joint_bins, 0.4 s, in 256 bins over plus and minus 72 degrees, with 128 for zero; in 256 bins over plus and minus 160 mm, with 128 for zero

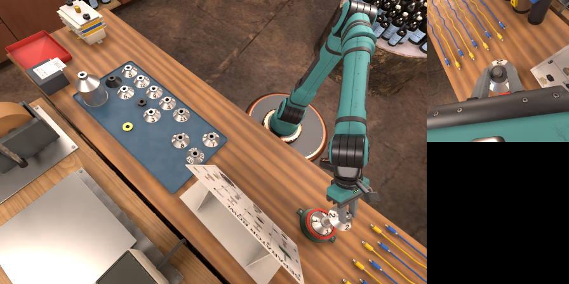R joints -41 -3 99 33 55 125, 509 521 202, 8 66 -74, 99 -11 0, 30. Base. Camera 961 377 874, -31 -35 -88, -84 53 8

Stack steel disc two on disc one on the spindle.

128 130 138 131 119 122 0 128 128 128
